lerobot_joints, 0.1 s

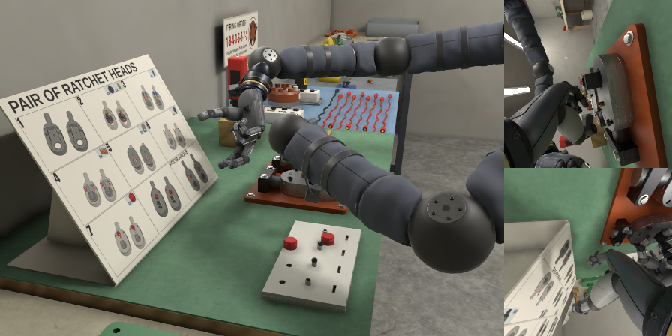R joints 78 8 -75 47 -66 58 -20, 703 100 116, 47 87 -13, -48 13 -87, 87, tips 15 -4 124, 23 97 125, 6 97 125, -10 40 66, -21 39 60. L joints 52 37 -56 92 115 -54 -126, 555 21 67, 56 -63 -54, 71 70 -8, 7, tips 18 -31 106, 18 -63 108, 7 -44 74, -10 -40 66, -21 -39 59. Torso joints 682. Base. Camera 366 967 422, 27 -89 -37, -96 -29 0
{"right_j1.pos": 78.1, "right_j2.pos": 7.9, "right_j3.pos": -75.4, "right_j4.pos": 47.3, "right_j5.pos": -66.1, "right_j6.pos": 58.1, "right_j7.pos": -19.6, "right_grip.pos": 90, "right_thumb_x.pos": 15.5, "right_thumb_y.pos": -4.4, "right_thumb_z.pos": 124.2, "right_index_x.pos": 23.5, "right_index_y.pos": 97.4, "right_index_z.pos": 125.0, "right_middle_x.pos": 6.1, "right_middle_y.pos": 97.2, "right_middle_z.pos": 125.3, "right_ring_x.pos": -9.7, "right_ring_y.pos": 40.2, "right_ring_z.pos": 65.6, "right_little_x.pos": -21.2, "right_little_y.pos": 39.0, "right_little_z.pos": 59.6, "left_j1.pos": 51.6, "left_j2.pos": 37.1, "left_j3.pos": -56.0, "left_j4.pos": 91.8, "left_j5.pos": 115.0, "left_j6.pos": -54.0, "left_j7.pos": -125.8, "left_grip.pos": 8, "left_thumb_x.pos": 17.9, "left_thumb_y.pos": -31.2, "left_thumb_z.pos": 106.2, "left_index_x.pos": 17.7, "left_index_y.pos": -63.3, "left_index_z.pos": 108.2, "left_middle_x.pos": 6.6, "left_middle_y.pos": -43.8, "left_middle_z.pos": 74.2, "left_ring_x.pos": -9.9, "left_ring_y.pos": -40.2, "left_ring_z.pos": 65.9, "left_little_x.pos": -21.3, "left_little_y.pos": -39.1, "left_little_z.pos": 59.4, "t1.pos": 681.9, "forward.pos": 0.0, "left.pos": 0.0, "turn_left.pos": 0.0}

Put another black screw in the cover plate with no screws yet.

{"right_j1.pos": 78.1, "right_j2.pos": 7.9, "right_j3.pos": -75.4, "right_j4.pos": 47.3, "right_j5.pos": -66.1, "right_j6.pos": 58.2, "right_j7.pos": -19.6, "right_grip.pos": 91, "right_thumb_x.pos": 15.4, "right_thumb_y.pos": -4.1, "right_thumb_z.pos": 124.2, "right_index_x.pos": 23.4, "right_index_y.pos": 97.7, "right_index_z.pos": 125.4, "right_middle_x.pos": 6.1, "right_middle_y.pos": 97.1, "right_middle_z.pos": 125.1, "right_ring_x.pos": -9.8, "right_ring_y.pos": 40.2, "right_ring_z.pos": 65.4, "right_little_x.pos": -20.9, "right_little_y.pos": 38.9, "right_little_z.pos": 59.6, "left_j1.pos": 52.1, "left_j2.pos": 37.2, "left_j3.pos": -55.8, "left_j4.pos": 92.1, "left_j5.pos": 114.9, "left_j6.pos": -54.2, "left_j7.pos": -125.0, "left_grip.pos": 7, "left_thumb_x.pos": 18.0, "left_thumb_y.pos": -31.1, "left_thumb_z.pos": 106.2, "left_index_x.pos": 17.7, "left_index_y.pos": -63.2, "left_index_z.pos": 108.1, "left_middle_x.pos": 6.6, "left_middle_y.pos": -44.0, "left_middle_z.pos": 74.2, "left_ring_x.pos": -10.0, "left_ring_y.pos": -40.2, "left_ring_z.pos": 65.4, "left_little_x.pos": -20.8, "left_little_y.pos": -38.9, "left_little_z.pos": 59.6, "t1.pos": 681.8, "forward.pos": 0.0, "left.pos": 0.0, "turn_left.pos": 0.0}
